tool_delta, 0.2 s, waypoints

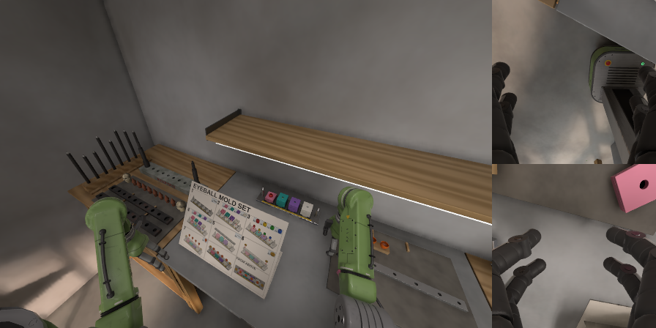R 346 663 369, 1 100 0, -21 0 -98, 66, tips 18 -41 146, 18 41 146, -18 41 146, -18 -41 146. L -351 615 280, 0 100 0, 100 0 -7, 126, tips 18 74 147, 18 -74 147, -18 -74 147, -18 74 147. Base. Camera 751, 0 59 81, 100 0 0

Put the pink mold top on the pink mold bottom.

R502498502500500500501t500500500m500500500r500500500 L502503500500500500500 B500501498
